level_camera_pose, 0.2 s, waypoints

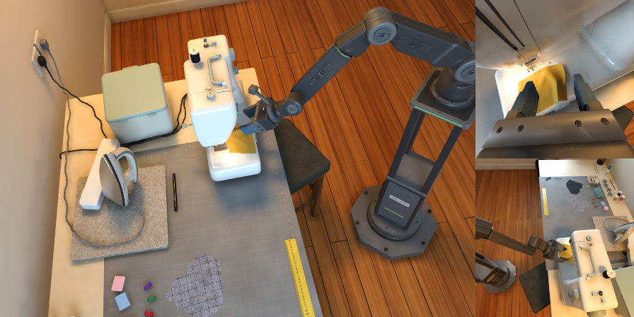R -58 1132 924, -82 56 14, 17 0 99, 62. Camera 2003, -7 82 56, 100 8 0
R486783481418556514517500599062

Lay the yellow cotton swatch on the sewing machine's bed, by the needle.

R499773481418556514517500599082
